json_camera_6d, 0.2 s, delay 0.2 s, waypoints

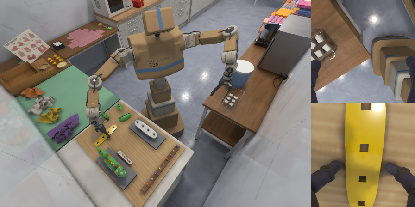R -406 248 1216, 7 61 79, 79 45 -42, 67, tips 0 -42 146, 0 41 147. L 494 -87 1136, 6 61 79, -96 26 -13, 126, tips 0 75 146, 0 -74 147. Base. Camera 1915, -7 -61 -79
{"right": {"position": [-0.406, 0.248, 1.216], "rotation": [0.612, -0.652, 0.448, 0.788, 0.451, -0.419], "gripper": 0.067, "thumb": [0.000, -0.042, 0.146], "index": [0.000, 0.041, 0.147]}, "left": {"position": [0.494, -0.087, 1.136], "rotation": [0.285, 0.746, -0.602, -0.956, 0.263, -0.126], "gripper": 0.126, "thumb": [0.000, 0.075, 0.146], "index": [0.000, -0.074, 0.147]}, "base": [0.000, 0.000, 0.000]}

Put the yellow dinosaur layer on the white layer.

{"right": {"position": [-0.405, 0.248, 1.216], "rotation": [0.604, -0.651, 0.460, 0.794, 0.446, -0.412], "gripper": 0.067, "thumb": [0.000, -0.042, 0.146], "index": [0.000, 0.042, 0.147]}, "left": {"position": [0.494, -0.088, 1.136], "rotation": [0.285, 0.746, -0.602, -0.956, 0.263, -0.127], "gripper": 0.126, "thumb": [0.000, 0.075, 0.146], "index": [0.000, -0.074, 0.147]}, "base": [0.000, 0.001, 0.000]}
